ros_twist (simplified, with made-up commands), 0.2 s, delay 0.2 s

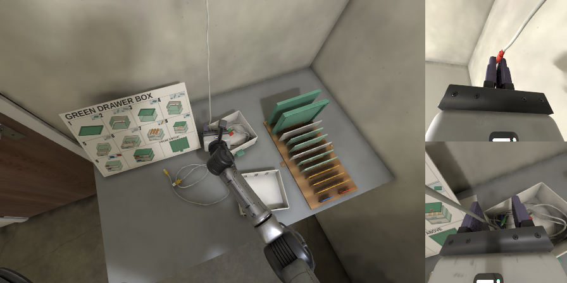R 569 119 123, 87 39 -32, 40 -91 0, 56. L 583 135 1039, 85 -51 -12, 45 83 -34, 5. Base. Head 17 66. Camera 217 17 802, 39 12 -91, 29 -96 0

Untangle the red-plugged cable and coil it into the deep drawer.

right_twist: {linear: {x: 0.060, y: 0.027, z: 0.138}, angular: {x: 0.00, y: 0.00, z: 0.00}}
right_gripper: {position: 0.050}
left_twist: {linear: {x: 0.000, y: 0.000, z: 0.000}, angular: {x: 0.00, y: 0.00, z: 0.00}}
left_gripper: {position: 0.000}
cmd_vel: {linear: {x: 0.000, y: 0.000}, angular: {z: 0.00}}
head: {pan: 0.00, tilt: 0.00}
